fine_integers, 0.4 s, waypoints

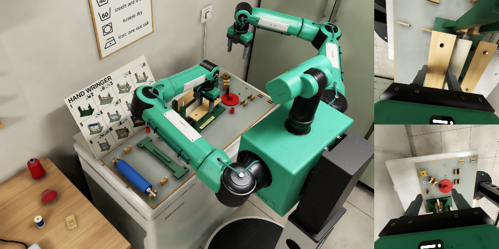R 605 -360 241, 1 0 -100, -99 -12 -1, 76. L 529 -85 120, 1 0 -100, 99 12 1, 49. Camera -268 775 1267, 49 -46 -74, -67 -74 2
60455,-35958,24128,-23463,20790,-35,7603,52853,-8543,12005,20772,23491,41,4880

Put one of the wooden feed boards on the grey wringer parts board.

60474,-35959,24122,-23464,20791,-33,7603,50495,-9177,12638,20890,23307,27,3908
